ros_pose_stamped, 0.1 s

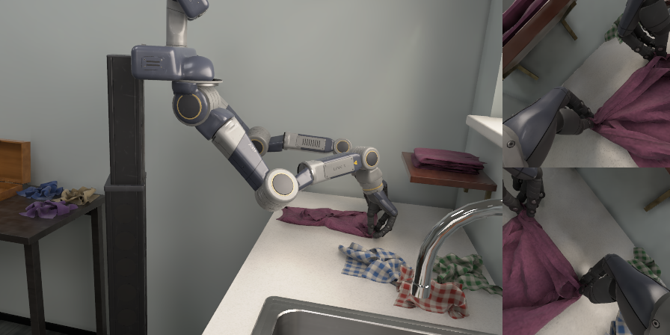R 618 -211 934, -24 4 -97, 96 -14 -24, 0, tips 15 41 125, 22 54 127, 4 52 125, -13 49 122, -29 51 110. L 706 -33 938, 11 -9 -99, -76 63 -14, 0, tips 14 -39 126, 22 -52 126, 5 -53 126, -13 -47 122, -28 -49 110. Base. Camera 12 -1367 1442, 18 95 -25, 98 -18 5
right_pose: {position: {x: 0.6178, y: -0.2112, z: 0.9338}, orientation: {x: -0.751, y: -0.649, z: 0.078, w: 0.094}}
right_gripper: {position: 0.0000}
right_thumb: {thumb_x: 0.0148, thumb_y: 0.0406, thumb_z: 0.1248}
right_index: {index_x: 0.0219, index_y: 0.0535, index_z: 0.1266}
right_middle: {middle_x: 0.0045, middle_y: 0.0516, middle_z: 0.1255}
right_ring: {ring_x: -0.0128, ring_y: 0.0491, ring_z: 0.1221}
right_little: {little_x: -0.0286, little_y: 0.0511, little_z: 0.1100}
left_pose: {position: {x: 0.7064, y: -0.0326, z: 0.9376}, orientation: {x: -0.426, y: 0.902, z: -0.064, w: 0.029}}
left_gripper: {position: 0.0000}
left_thumb: {thumb_x: 0.0139, thumb_y: -0.0386, thumb_z: 0.1258}
left_index: {index_x: 0.0216, index_y: -0.0522, index_z: 0.1262}
left_middle: {middle_x: 0.0050, middle_y: -0.0529, middle_z: 0.1264}
left_ring: {ring_x: -0.0129, ring_y: -0.0471, ring_z: 0.1217}
left_little: {little_x: -0.0277, little_y: -0.0492, little_z: 0.1095}
base: {forward: 0.0000, left: 0.0000, turn_left: 0.000}

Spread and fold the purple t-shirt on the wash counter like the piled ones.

right_pose: {position: {x: 0.6176, y: -0.2112, z: 0.9339}, orientation: {x: -0.751, y: -0.649, z: 0.078, w: 0.094}}
right_gripper: {position: 0.0346}
right_thumb: {thumb_x: 0.0148, thumb_y: 0.0183, thumb_z: 0.1242}
right_index: {index_x: 0.0209, index_y: 0.0748, index_z: 0.1261}
right_middle: {middle_x: 0.0039, middle_y: 0.0785, middle_z: 0.1259}
right_ring: {ring_x: -0.0143, ring_y: 0.0806, ring_z: 0.1231}
right_little: {little_x: -0.0288, little_y: 0.0772, little_z: 0.1100}
left_pose: {position: {x: 0.7064, y: -0.0325, z: 0.9373}, orientation: {x: -0.426, y: 0.902, z: -0.064, w: 0.028}}
left_thumb: {thumb_x: 0.0209, thumb_y: -0.0835, thumb_z: 0.1009}
left_index: {index_x: 0.0185, index_y: -0.0271, index_z: 0.1135}
left_middle: {middle_x: 0.0050, middle_y: -0.0392, middle_z: 0.1191}
left_ring: {ring_x: -0.0129, ring_y: -0.0479, ring_z: 0.1216}
left_little: {little_x: -0.0276, little_y: -0.0496, little_z: 0.1095}
base: {forward: -0.0001, left: 0.0000, turn_left: 0.000}
